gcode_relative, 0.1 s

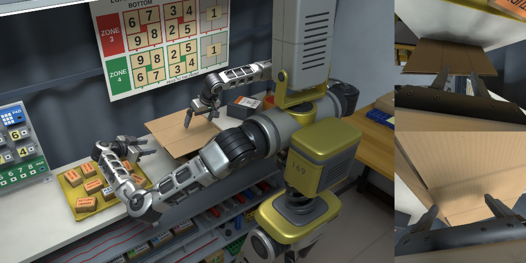R 460 77 155, 34 14 -93, -5 99 13, 110. L 463 307 125, 20 -89 -41, 98 15 15, 50. Base. Camera -469 646 890, 69 -42 -59, -54 -84 -3

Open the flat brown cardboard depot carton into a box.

T1 G91 G1 X-0.2 Y-11.6 Z9.3 A0.0 B0.0 C0.0 S110.0
